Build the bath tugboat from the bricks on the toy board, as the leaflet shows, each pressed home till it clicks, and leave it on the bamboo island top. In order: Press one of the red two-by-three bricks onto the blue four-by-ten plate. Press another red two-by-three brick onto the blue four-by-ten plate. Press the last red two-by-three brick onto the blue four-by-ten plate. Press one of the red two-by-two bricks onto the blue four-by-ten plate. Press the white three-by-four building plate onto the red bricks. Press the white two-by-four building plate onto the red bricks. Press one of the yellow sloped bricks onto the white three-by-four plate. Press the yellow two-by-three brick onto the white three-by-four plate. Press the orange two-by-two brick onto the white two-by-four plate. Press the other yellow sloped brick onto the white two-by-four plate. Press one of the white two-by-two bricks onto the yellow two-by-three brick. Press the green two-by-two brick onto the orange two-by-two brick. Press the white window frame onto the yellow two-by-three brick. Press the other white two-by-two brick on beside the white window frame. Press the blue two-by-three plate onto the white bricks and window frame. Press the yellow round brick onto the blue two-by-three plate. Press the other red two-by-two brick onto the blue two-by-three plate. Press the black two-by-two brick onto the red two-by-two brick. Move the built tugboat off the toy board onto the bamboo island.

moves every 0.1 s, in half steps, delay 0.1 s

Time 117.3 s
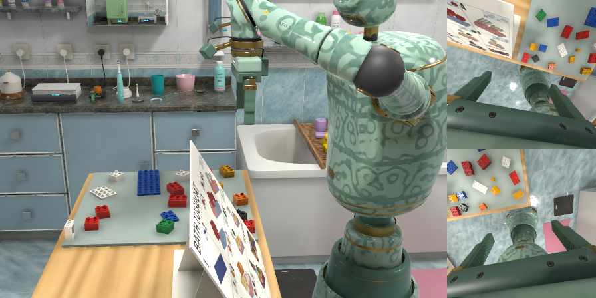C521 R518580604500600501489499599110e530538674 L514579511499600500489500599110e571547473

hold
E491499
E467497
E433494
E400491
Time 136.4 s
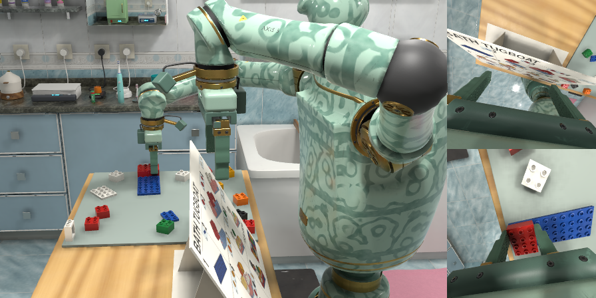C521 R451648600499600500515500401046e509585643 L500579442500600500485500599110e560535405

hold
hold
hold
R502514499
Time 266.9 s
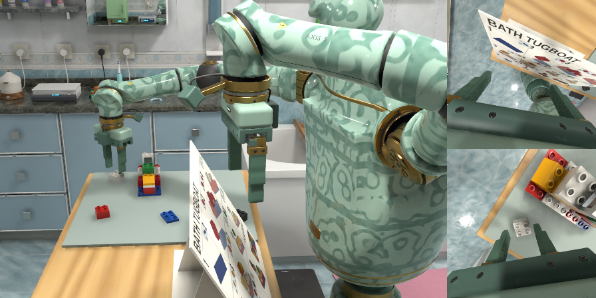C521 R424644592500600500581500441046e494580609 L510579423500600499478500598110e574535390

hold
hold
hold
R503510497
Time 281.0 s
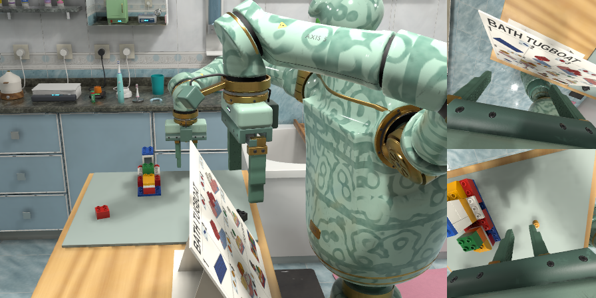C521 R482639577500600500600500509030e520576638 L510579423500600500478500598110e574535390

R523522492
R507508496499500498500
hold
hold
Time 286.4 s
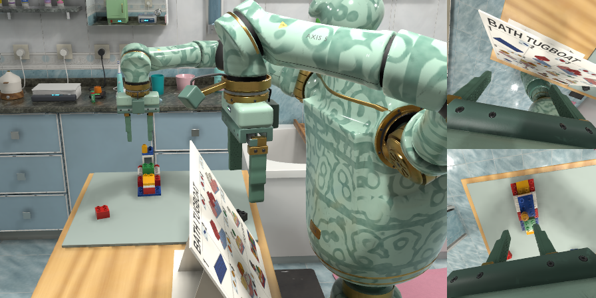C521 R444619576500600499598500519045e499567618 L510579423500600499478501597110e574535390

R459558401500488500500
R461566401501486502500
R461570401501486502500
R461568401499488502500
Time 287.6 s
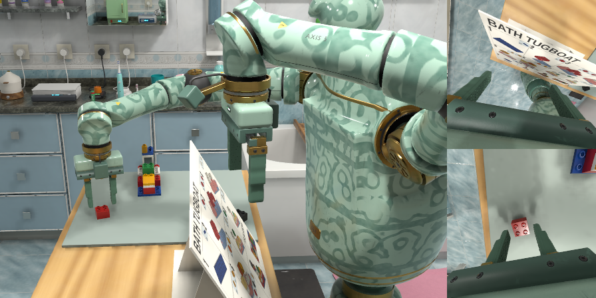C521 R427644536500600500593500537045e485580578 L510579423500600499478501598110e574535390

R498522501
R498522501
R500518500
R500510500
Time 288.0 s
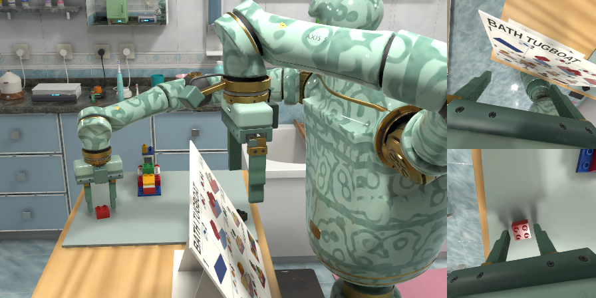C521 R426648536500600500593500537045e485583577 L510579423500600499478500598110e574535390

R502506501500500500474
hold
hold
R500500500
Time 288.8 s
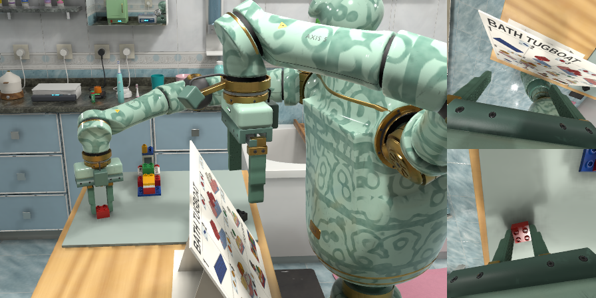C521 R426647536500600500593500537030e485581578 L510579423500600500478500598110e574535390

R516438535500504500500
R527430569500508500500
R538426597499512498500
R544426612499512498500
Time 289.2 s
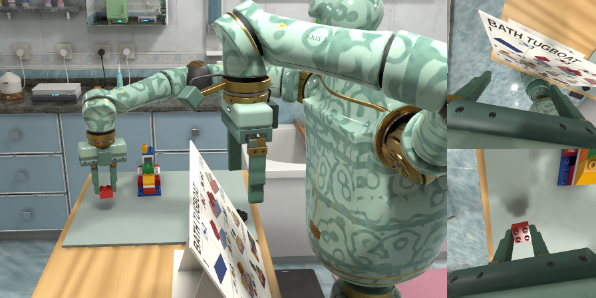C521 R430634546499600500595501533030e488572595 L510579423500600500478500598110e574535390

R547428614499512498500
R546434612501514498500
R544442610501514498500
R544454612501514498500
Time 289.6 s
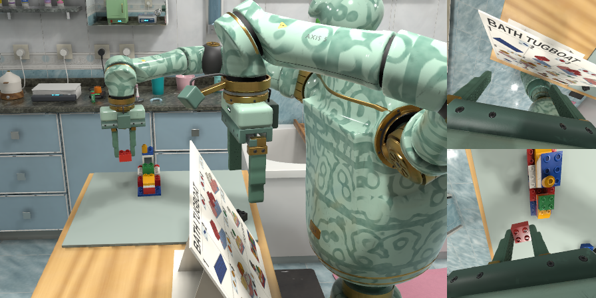C521 R440619570499600500597501523030e499565617 L510579423500600500478500598110e574535390

R543470607501512498500
R535492584501510498500
R523512554502506499500
R509520527
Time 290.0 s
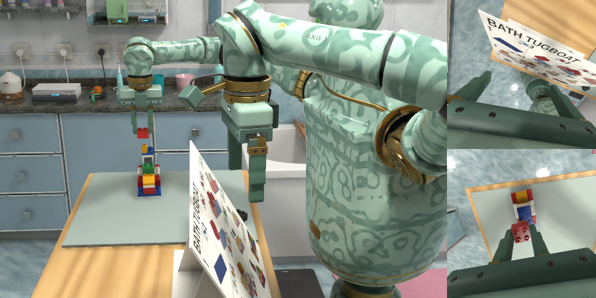C521 R448615590500600500599500516030e509565629 L510579423500600500478500598110e574535390

R502520508
hold
hold
R502500501
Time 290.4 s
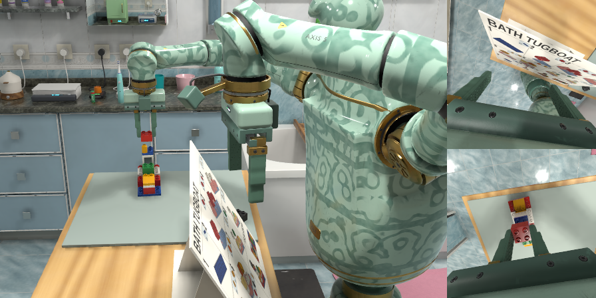C521 R448618592500600500599500515030e510566629 L510579423500600500478500598110e574535390

hold
hold
R501502502
R501508502500502500500
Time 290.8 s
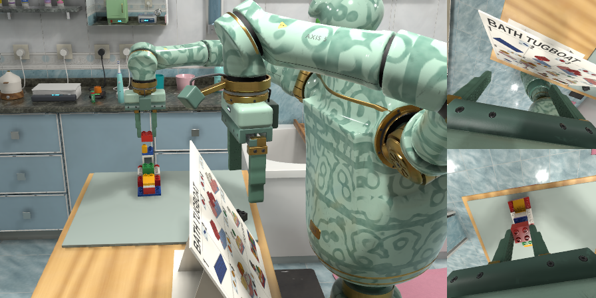C521 R449618592500600500599500515030e510567629 L510579423500600499478500598110e574535390

R501518502
R501526502
R502522499
R501512498
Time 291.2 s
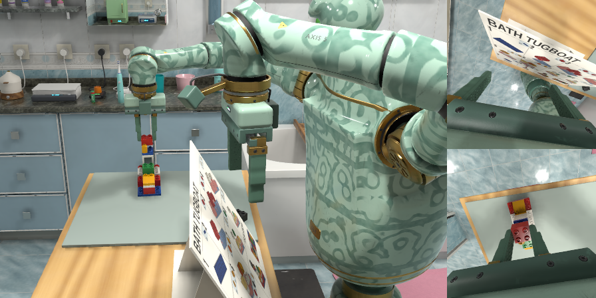C521 R449623592500600501599500514030e510568630 L510579423500600499478500598110e574535390

R501508498
R501508498
R502514499
R500520500
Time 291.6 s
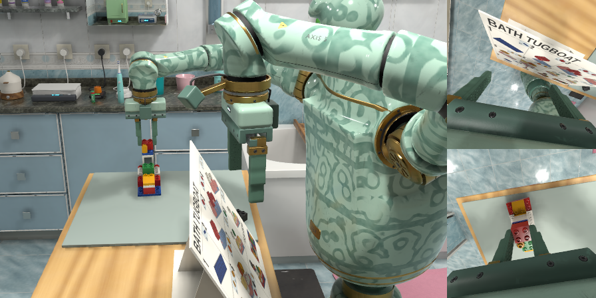C521 R449625592500600501599500514030e510569630 L510579423500600499478500598110e574535390

R500522500
R500522500
R501524502
hold
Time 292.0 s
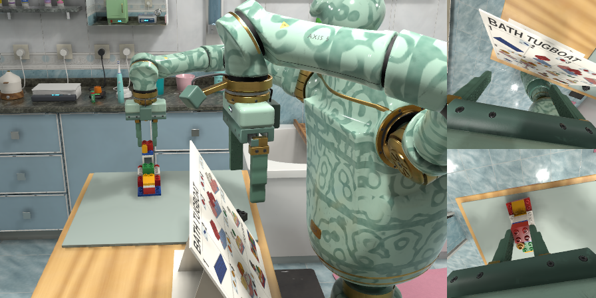C521 R449626592499600500599501514030e510569630 L511579423500600500478500598110e574535390

hold
R500512500
R500502500499500498511
R502500499
R502500499500500500500
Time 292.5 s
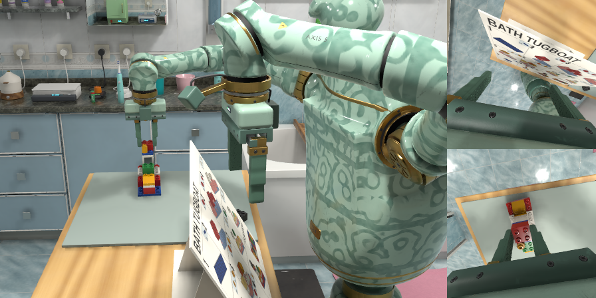C521 R448626592500600500599500514041e510570630 L510579423500600499478500597110e574535390

hold
R500494500
R500474500
R502454499
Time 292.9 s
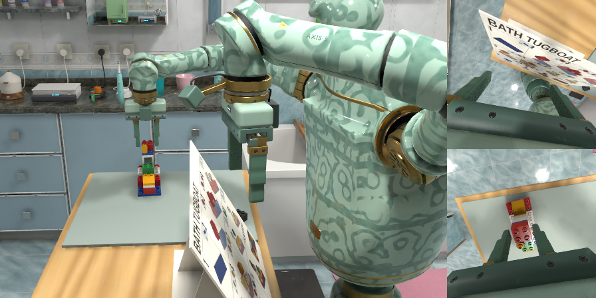C521 R448624592500600500599500514041e510569630 L510579423500600499478501597110e574535390

R513458488500496500500
R530478471500490500504
R554498446500480500500
R577510426500474500500
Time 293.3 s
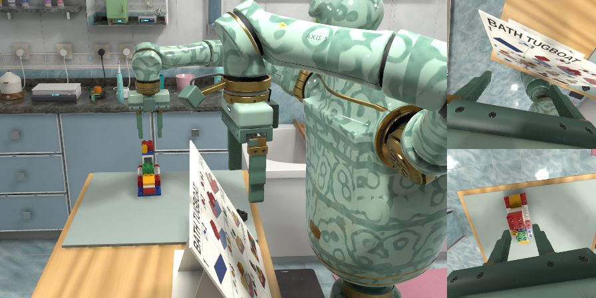C521 R455618585499600500598501522045e511567631 L510579423500600499478501598110e574535390

R588522417500472500500
R589532414499470498500
R590540412499468498500
R590544412498470499500e475506478
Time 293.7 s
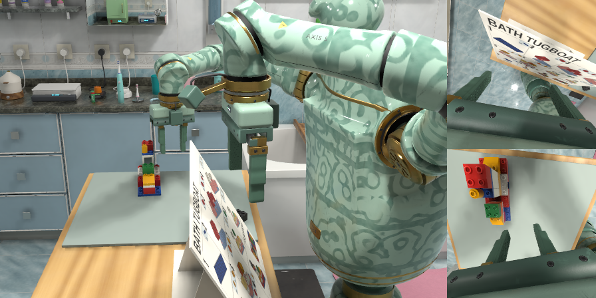C521 R474625568499600501590501543045e510569630 L510579423500600499478501597110e574535390

R590548412498470499500
R591548414497470497500
R592548411497470497500
R592546411498468499500
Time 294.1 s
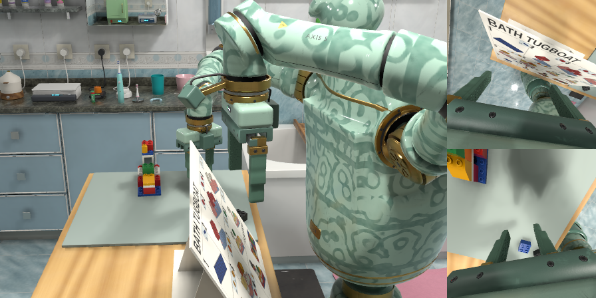C521 R493635549499600501579500562045e501572620 L510579423500600499478501598110e574535390

R592540411498468499500
R589534414498470499500
R568524436498478499500
R547518459498486499500
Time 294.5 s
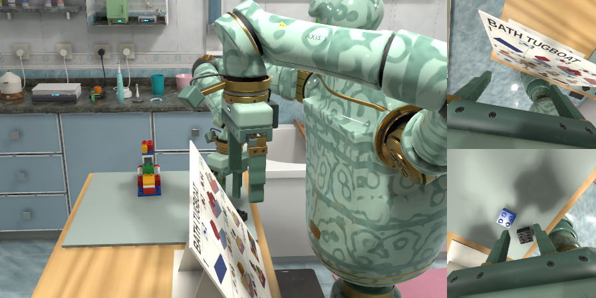C521 R510642533499600501564500577045e490577601 L510579423500600499478501598110e574535390

R522508480
hold
R502500499
hold
R500500500500498500500
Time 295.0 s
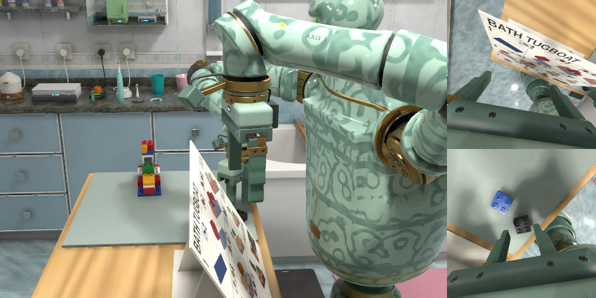C521 R512643530500600500562500578045e489578598 L510579423500600499478500598110e574535390

R499502504
R498506507
R498512507
R499518502
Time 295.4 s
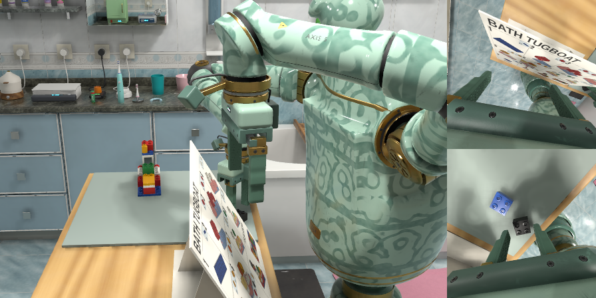C521 R512644531500600500562500579045e489579599 L510579423500600500478500598110e574535390

R502522499
R502522499
R500516500
R500508500500500500474
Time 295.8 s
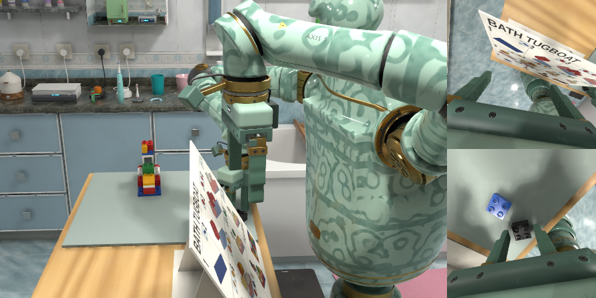C521 R512649531500600500562500579045e489581598 L510579423500600500478500598110e574535390

hold
hold
R501500502
R501496502
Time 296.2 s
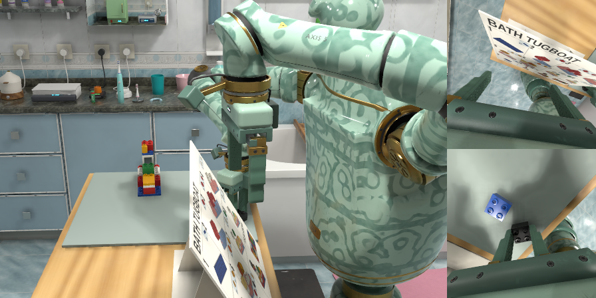C521 R512650531500600500562500579030e489581598 L510579423500600500478500598110e574535390

R502478499
R499458502
R487448512500504500500
R470446529500510500500
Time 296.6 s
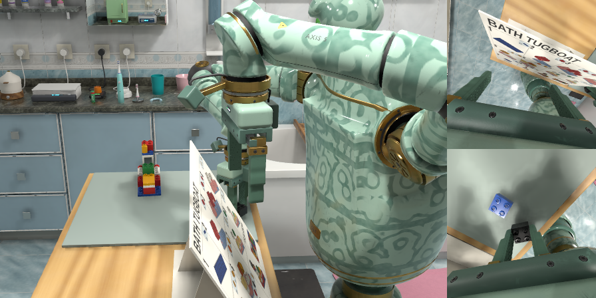C521 R511642532500600500563500578030e490577601 L510579423500600500478500598110e574535390

R446448554500520500500
R423452574502526499500
R412452583502530499500
R411452586502530501500
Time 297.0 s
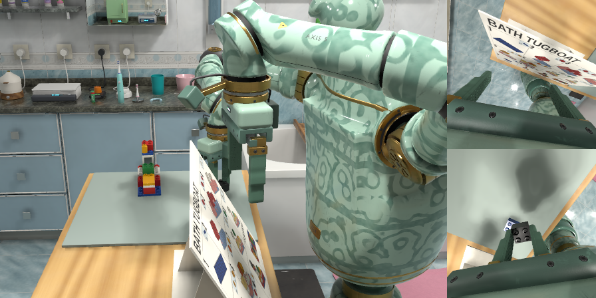C521 R496632546501600499575500566030e499570618 L510579423500600500478500598110e574535390

R411456586502530501500
R411458586502530501500
R411460586502530501500
R411464586502530501500
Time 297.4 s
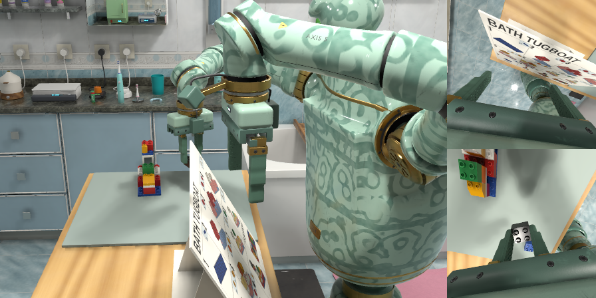C521 R477622564500600499588500548030e509567629 L510579423500600500478500598110e574535390

R411470586502532501500
R412474588502532501500
R413480585502530501500
R416486582502528501500
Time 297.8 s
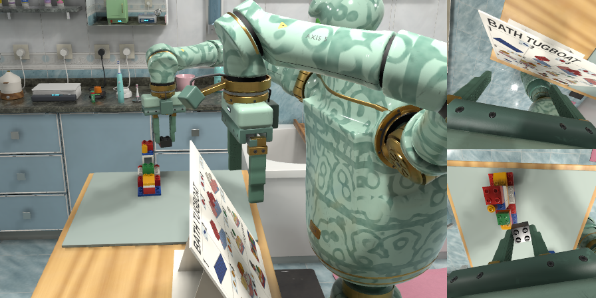C521 R459616582501600499596500526030e512566631 L510579423500600499478500598110e574535390

R436496563504522501500
R459504542502514501500
R480510520502508501500
R493512506
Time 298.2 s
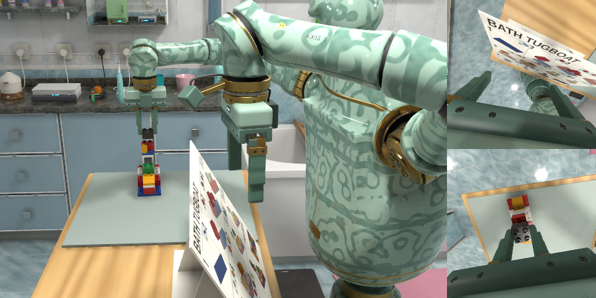C521 R449617592500600499599500515030e510566629 L510579423500600499478500598110e574535390

R500510500
hold
hold
hold
R500504500
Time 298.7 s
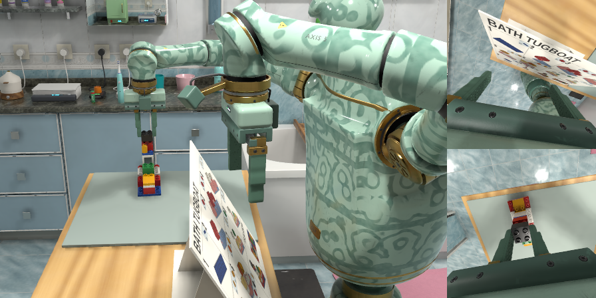C521 R449618592500600500599500515030e510567629 L510579423500600499478500598110e574535390

R498508501
R501508502
R502508501
R502514499
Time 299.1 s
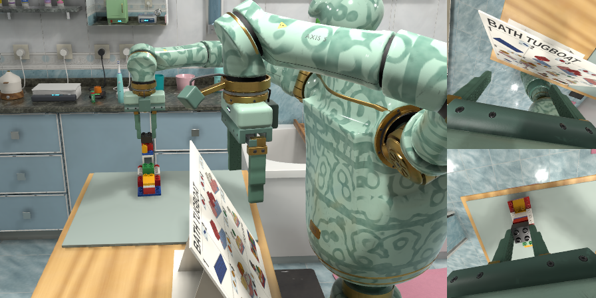C521 R449620592500600500599500514030e510567629 L510579423500600499478500598110e574535390

R500518500
R500522500
R500522500
hold
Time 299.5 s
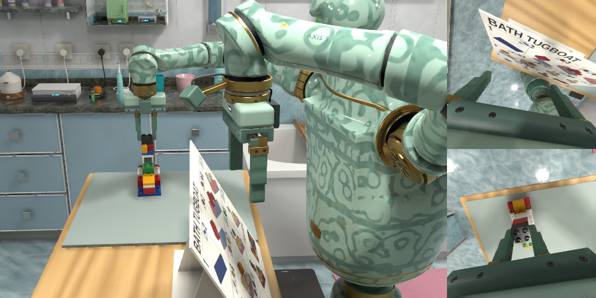C521 R449621592500600500599500515030e510568629 L511579423500600500478500598110e574535390

hold
R500522500
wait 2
R500512500
R500502500500500500511
R500500500
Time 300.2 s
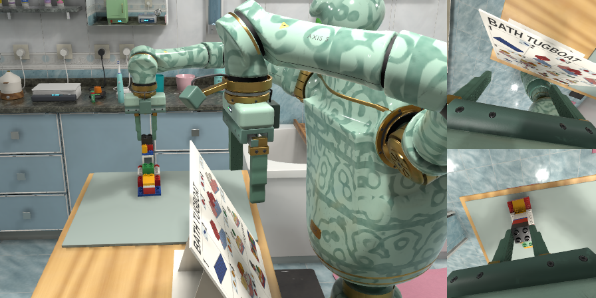C521 R448621592500600500599500515041e510568630 L510579423500600500478500597110e574535390

hold
hold
R502494499
R500474500
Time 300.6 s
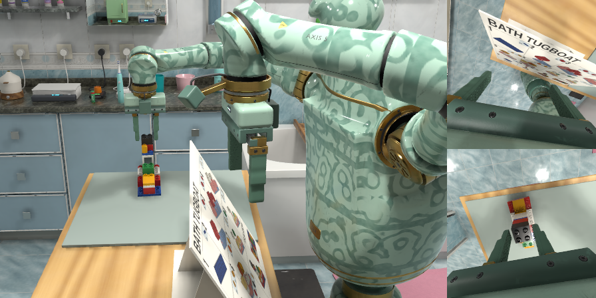C521 R448621592500600500599500515041e510568630 L510579423500600499478500597110e574535390

R499456498500500500510
R504468491
R504492484
hold
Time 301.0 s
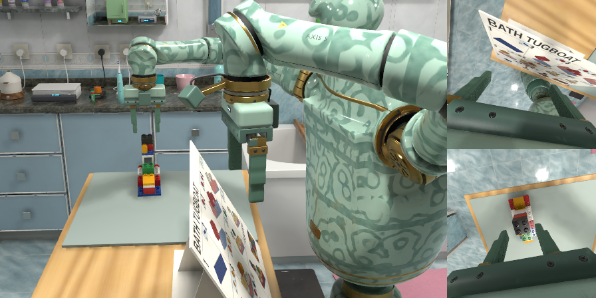C521 R449615590500600500599500515051e509565629 L510579423500600499478500598110e574535390

hold
R502500499
hold
R502504499
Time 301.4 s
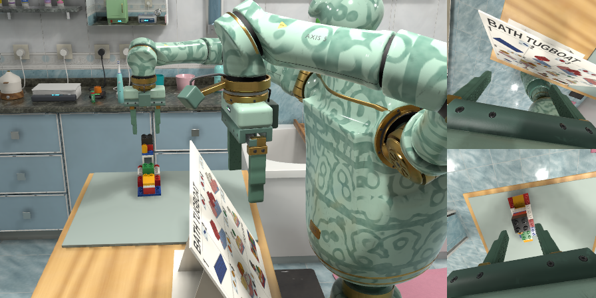C521 R449615589500600500599500514051e509566629 L510579423500600499478500598110e574535390

R500526500
R501550502
R502562501500498500500
R502562499
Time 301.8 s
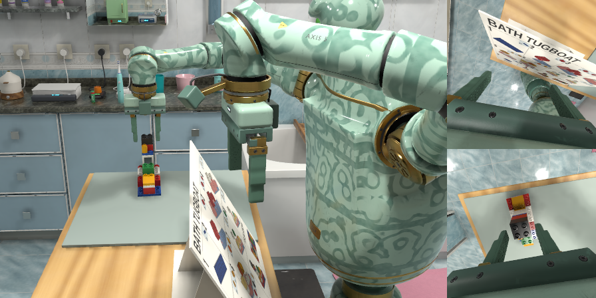C521 R449624590500600500599500515051e509569629 L510579423500600499478500598110e574535390

R502562499
R502558499
R502538499
R502516499
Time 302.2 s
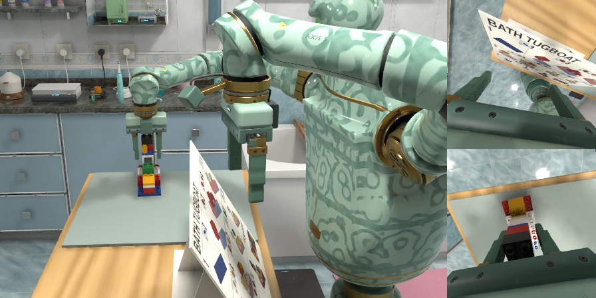C521 R449636589500600500599500515051e509574629 L510579423500600499478500598110e574535390

hold
hold
R500498500500500500468
hold
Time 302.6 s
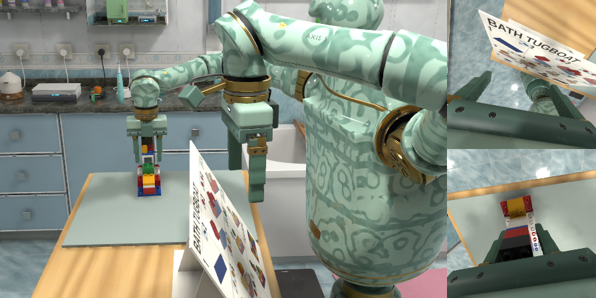C521 R449636589500600500599500515034e509574629 L510579423500600499478500598110e574535390

R500500500
hold
R500498500
R500490500
R501480498
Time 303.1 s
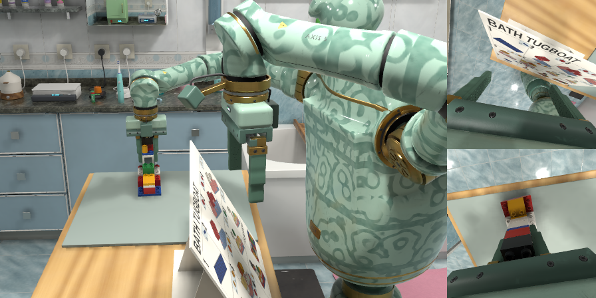C521 R449636589500600500599500515031e509574629 L510579423500600499478500598110e574535390

R502478483
R502480462e486486485
R504484431500502500500e474484472
R505488401
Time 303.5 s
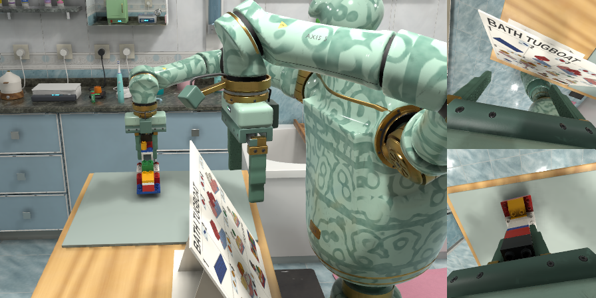C521 R449632581500600500599500515031e506571626 L510579423500600499478501598110e574535390

R507490386500502500500
R507492386498502501500
R508494388498504501500
R508496388
